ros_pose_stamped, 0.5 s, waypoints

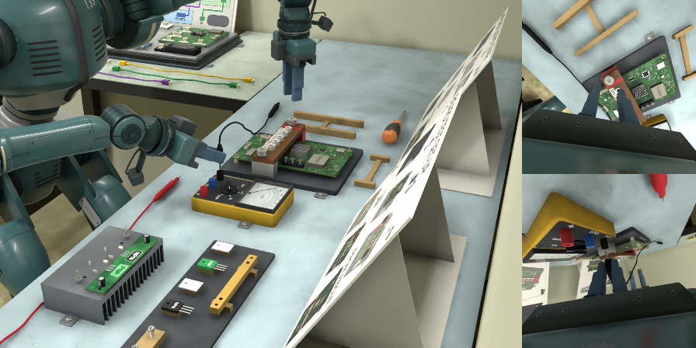R 449 49 881, 22 84 -50, -96 26 1, 11. L 437 313 924, 0 0 -100, 87 -49 0, 30. Base. Camera 1192 -788 1413, -54 71 -46, 80 61 0
right_pose: {position: {x: 0.4485, y: 0.0492, z: 0.8805}, orientation: {x: -0.524, y: 0.690, z: 0.308, w: 0.394}}
right_gripper: {position: 0.0109}
left_pose: {position: {x: 0.4367, y: 0.3132, z: 0.9239}, orientation: {x: 0.862, y: 0.507, z: -0.002, w: 0.001}}
left_gripper: {position: 0.0298}
base: {forward: 0.0000, left: 0.0000, turn_left: 0.000}

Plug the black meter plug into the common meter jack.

right_pose: {position: {x: 0.4486, y: 0.0486, z: 0.8676}, orientation: {x: -0.524, y: 0.690, z: 0.308, w: 0.393}}
right_gripper: {position: 0.0000}
left_pose: {position: {x: 0.4367, y: 0.3132, z: 0.9238}, orientation: {x: 0.862, y: 0.506, z: -0.002, w: 0.001}}
